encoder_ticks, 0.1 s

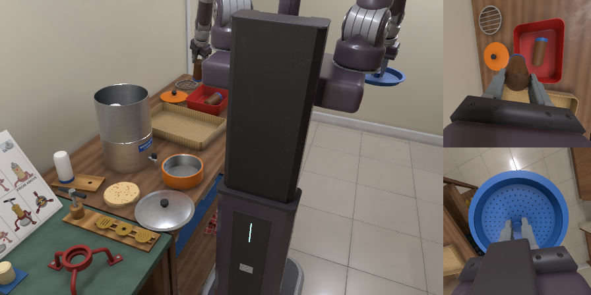R joints 13 22 35 98 1 10 -1, 463 -280 1122, 24 -5 -97, -22 -98 0, 21. L joints 34 59 26 61 -4 10 133, 524 510 1011, 31 23 -92, -22 -93 -31, 49. Torso joints 944. Base. Camera -957 -168 1579, 79 29 -54, 37 -93 3
2197,2301,2444,3168,2058,2165,2033,21,2441,2723,2345,2748,2006,2162,3564,49,944,0,0,2048

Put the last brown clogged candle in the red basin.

2197,2300,2444,3169,2059,2164,2032,16,2412,2822,2332,2658,1970,2109,3572,41,944,0,0,2048
